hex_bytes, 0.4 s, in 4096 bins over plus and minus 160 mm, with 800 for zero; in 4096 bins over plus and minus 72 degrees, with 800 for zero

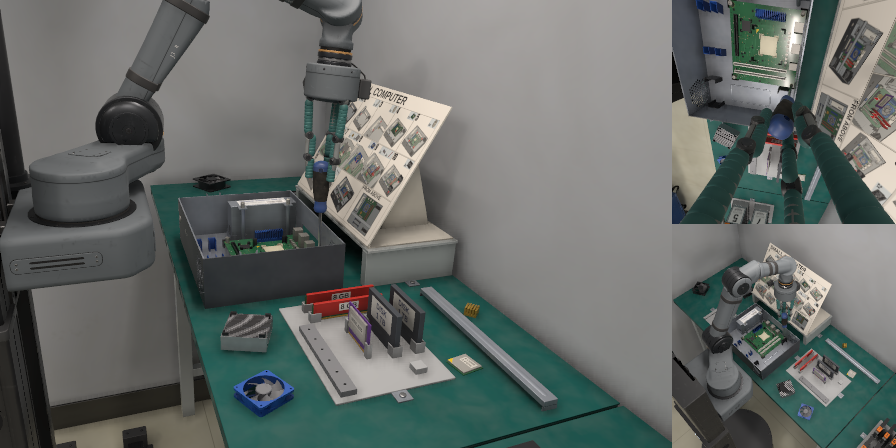R -12 283 1036, -6 99 -9, 31 10 95, 34. Base. Camera 491, 2 35 94, 100 -5 0

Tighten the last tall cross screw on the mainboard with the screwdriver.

7E67ED8037CF8A8D6AFF8800800800
